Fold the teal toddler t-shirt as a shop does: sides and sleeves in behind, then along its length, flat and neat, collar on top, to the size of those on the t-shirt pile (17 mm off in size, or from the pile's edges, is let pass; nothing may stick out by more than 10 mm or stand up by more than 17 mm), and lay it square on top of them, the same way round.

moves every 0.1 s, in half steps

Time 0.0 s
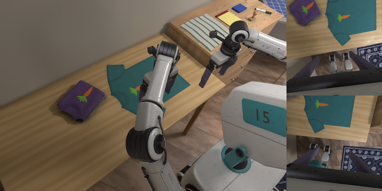C554 R599683406500600500580500560128e670636392 L533686377500600500580500560128e516632305

hold
B504500500
B516500500
B531500500
B545500500
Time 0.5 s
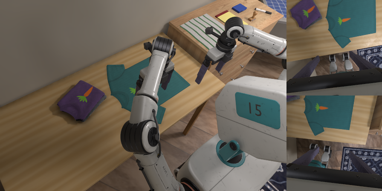C554 R594683413500600500580500560128e666636397 L528686384500600500580500560128e512632310

B553500500
B557500500
B555500500
B548500500
B537500500
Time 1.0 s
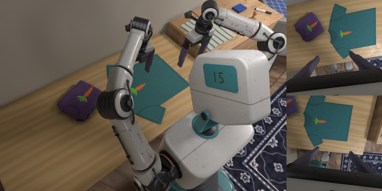C554 R577683437500600500580500560128e649636420 L510687407500600500580500560128e495632333

B524500501
hold
hold
hold
hold
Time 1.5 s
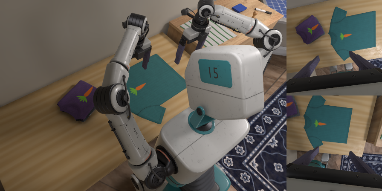C554 R575683439500600500580500560128e645636425 L508686410500600500580500560128e492632338

hold
hold
R500500503500502500460 L500500500500498500460
R497508515500508500460e494510512 L495506507500492500460
R495516532500514500460e490518523 L488512514500484500460
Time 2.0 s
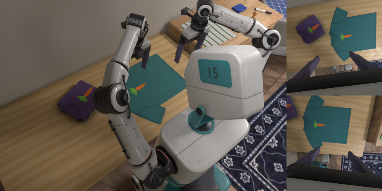C554 R574684441500600500582500557109e645637426 L507687411500600500577500563122e492632338

R491524550500522500460 L484520522500476500500
R489528560500528500460 L481526525500470500460
R488532563500532500460 L478530527500468500460
R487536561500532500460 L478530527500468500460
R487538561501532502479 L480532526500468500471
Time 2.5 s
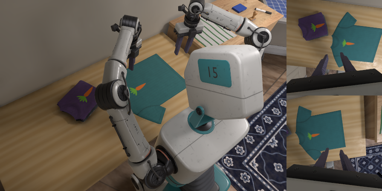C554 R571693458500600499595500532044e640641432 L502694418500600500556500583044e492636344

R487538558503532500500 L480534526501466502500
R489538557502530499500e476506511 L480536526501466502500e506510518
R489540554500530500500e478516517 L481538525500468500500
R489542554501532502500e481528525 L481538525500468500500e493520521
R490544551503532500500e481528525 L481540525501466502500e486528521
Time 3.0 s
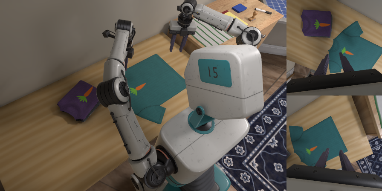C554 R568704473500600500600500502044e634646437 L496705425500600500528500596044e492640349

R490544549502530499500e479532524 L483542524500466500500
R489544547500530500500e479534524 L483542524502468499500
R489546547501532502500e479526519 L483544524501468502500e486530518
R490546546501532502500 L482544522501468502500
R491546543500530500500e478530517 L482544522500468500500
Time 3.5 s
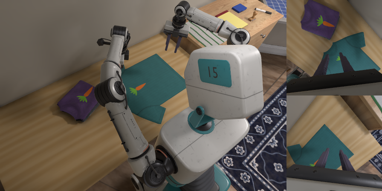C554 R565716486500600499596500473044e627653443 L491717431500600500497500600044e489648355

R491550540502530499500e479536519 L484546522500466500500
R490550539503532500500e478530514 L486548521500466500500e492536519
R491550537501532502500 L483548521500468500500
R491552537500530500500 L483552521502468499500
R492556535500530500500e477540516 L486556521501468502500
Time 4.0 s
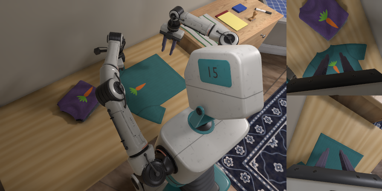C554 R562730496500600499584499446044e620662447 L487730437500600500466500594044e488658361

R492558532503532500500 L485558520501466502500e494542518
R493560531501532502500 L486558518501468502500
R493556526500528500500 L488558517500470500500
R492550522500524500500 L490552516500474500500
R495540517502520499500 L491540512500480500500e497534510
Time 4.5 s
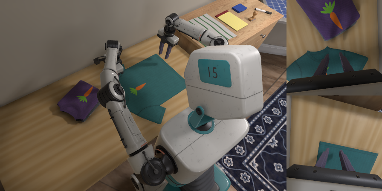C554 R560746503500600499567499425044e613672450 L484745441500600499441500581044e489669367

R497528512503514500500 L493528508501486502500e494526505
R499514506 L497516505501492502500
L500504503
R500500500500500500500
hold
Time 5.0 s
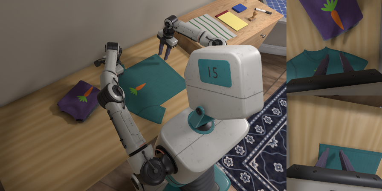C554 R560748504500600500563500423044e612674450 L483748442499600500437500578044e488672368

hold
R498512501 L500514500502500499500
R497526502 L501528502
R497534502 L501536502499500498500
R497532502498500501500 L501532502
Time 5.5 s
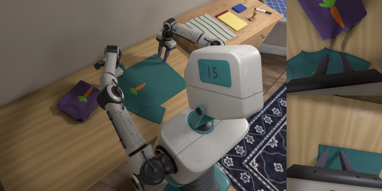C554 R559754505500600500563500423044e611677451 L484754442500600500437500578044e487675368

R498518501 L502518499
L500506500
R500500500
hold
hold
R500502500 L500502500
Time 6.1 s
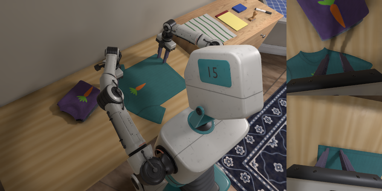C554 R559755505500600499563500423044e611678451 L484756442500600500437500578044e487676368

R500504500 L500504500
R500506500 L500506500
R499508498 L500508500
R499508498 L500508500
R500506500 L500506500
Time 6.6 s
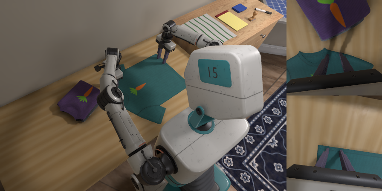C554 R559757505500600499563500423044e611679451 L484757442500600500437500578044e487677368

R500506500 L502506499
R500506500 L502508499
R500506500 L500508500
hold
R500506500
L500510500
R500508500
hold
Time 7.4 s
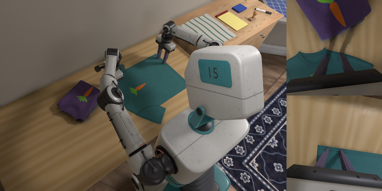C554 R559758505500600500563500423044e610679451 L484758442500600500437500578044e487678368

L500508500
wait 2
R500506500500500500490 L500508500500500500490
R500506500500500500490 L500510500500500500490
R500508500500500500490 L500508500500500500490
R500508500500500500495
L500508500500500500497
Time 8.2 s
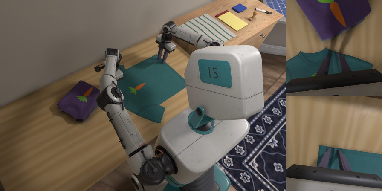C554 R559758504500600500563501423031e611679451 L484758442501600500437500578034e487677368

R501506502
hold
L500510500
R501508502
L500508500
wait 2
R501508502499500498490 L500508500500500500490
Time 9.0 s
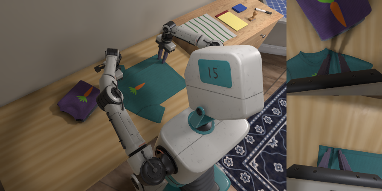C554 R559758504499600500563501423031e611679451 L484758442501600500437500578032e487677368

L500510500500500500490
L498508501500500500497
hold
R500508500500500500497
hold
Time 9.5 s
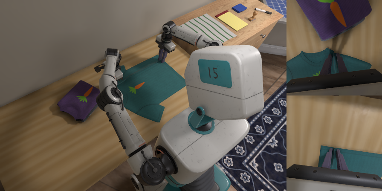C554 R559758505500600500563500423018e611679451 L484758442501600501437500578019e487677368

hold
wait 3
R500508500500502500491 L500508500500500500490
R500508500500502500491 L500508500500500500490
R500508500497500500491 L500506500498500501490
R501508502497500500493 L498506501498500501493
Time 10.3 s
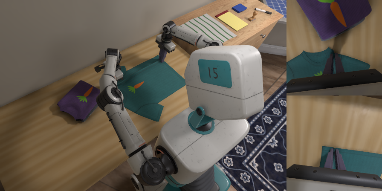C554 R559758504500600500563500422009e610679451 L484758442501600500437500577009e487677368

R501508502500500500495
L500508500
hold
hold
L500510500
R503510500499500498490
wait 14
L500512500
L500510500
hold
hold
hold
hold
hold
hold
hold
hold
hold
hold
hold
hold
hold
L500512500
hold
L500510500
R501512502
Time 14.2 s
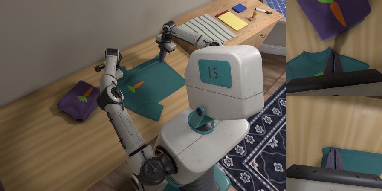C554 R559758505499600500563500423004e611679451 L484758442500600500437500577005e487677368

hold
hold
R503510500
hold
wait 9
R503498500500500500500 L500498500500500500500
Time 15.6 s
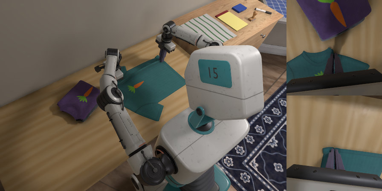C554 R559758505499600500563500423004e611679451 L484758442500600500437500577005e487677368

R503486500503500500500 L500486500501500502500
R503468500505502503500 L499468498505500503500
R503452500507502505500 L499452498507500505500
R503446500508500507500 L499446498509500508500
R503450500509500508500 L498448501510500510500
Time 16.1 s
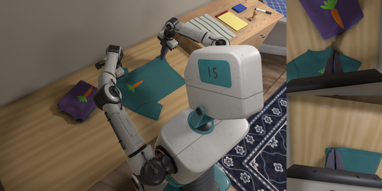C554 R559749505496600505563506423004e617673451 L484749442496600505437494577005e485669364

R500450500512500509500 L497448500510500510500
R498448501513500510500 L497450500512500509500
R498448501513500510500 L497450500513500510500
R500450500513500510500 L497450500513500510500
R500450500513500510500 L497450500511500511500
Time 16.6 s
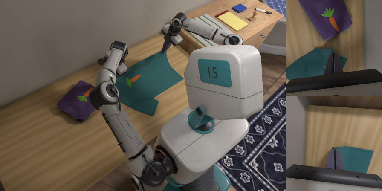C554 R559735505487598517562521424004e629666449 L483735442487598517438479576004e483657357

R498448501511500511500e536474487 L497448500512500509500e506456475
R498448501511500511500 L497448500512500509500e507458474
R500450500513500510500 L497448500513500510500
R498450501513500510500 L499450498511500511500
R497448500513500510500 L500448500511500511500
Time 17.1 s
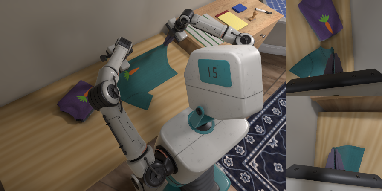C554 R559720505477593528559536428004e638661445 L483720442477593528441464572004e485647350

R497452500512502509500 L498452501512500509500
R497458500511500507500 L497458500511500507500
R497468500508500507500 L499468498508500507500
R500476500505500506500 L500476500505500506500
R500488500
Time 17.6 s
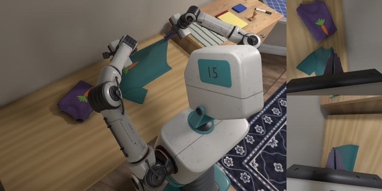C554 R559710504471589536556546431004e643659443 L482710442471589536444454569004e486641345

R498496501503500500500 L500498500
hold
hold
hold
hold
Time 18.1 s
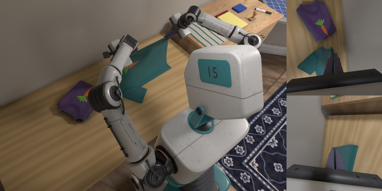C554 R558710505471588536556547431004e643658443 L482710442471589536444454569004e486641345

hold
hold
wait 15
R498488501502500503500 L498488501504500502500
R497474502505500503500 L495474504507500505500
R494460505508500507500 L494458505508500507500
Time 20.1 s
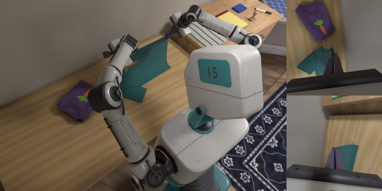C554 R558707505469587538555549432004e644658443 L482707443469587538445451568004e487640344

R492452509509500508500 L491452507509500508500
R489450511510500510500e503482490 L487450510512500509500
R487450513512500509500e501482492 L487450513512500509500
R487450513512500509500 L486450511510500510500
R487452515512500509500 L486452514509500508500
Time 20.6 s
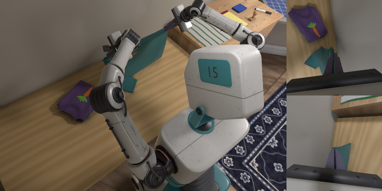C554 R555694508463581545551559437004e644655441 L479694445463581546449441563004e489636341

R487452515512500509500 L487452515511500507500
R484454515512500509500 L484454515512500509500
R485456517509500508500 L484454515512500509500
R484456518509500508500 L484456518510500510500e514492499
R482456519512500509500 L483458521509500508500e517494502
